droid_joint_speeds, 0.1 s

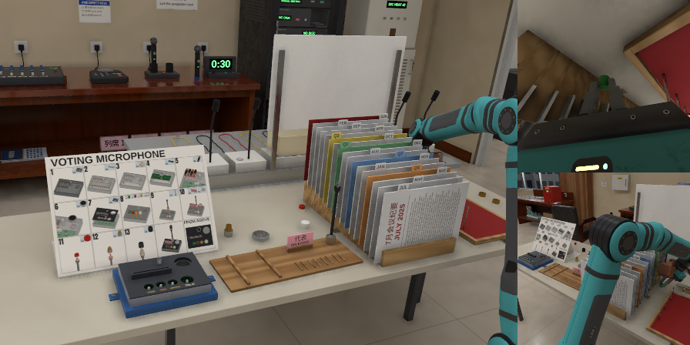R joints -3 16 99 22 87 -171, 705 114 54, -36 36 -86, -25 -93 -28, 19. Base. Camera -878 801 737, 92 -11 -37, -9 -99 7

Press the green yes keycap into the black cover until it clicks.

[0.05, -0.17, 0.06, -0.06, 0.06, 0.02, 0.91, 0.000, 0.000, 0.00]
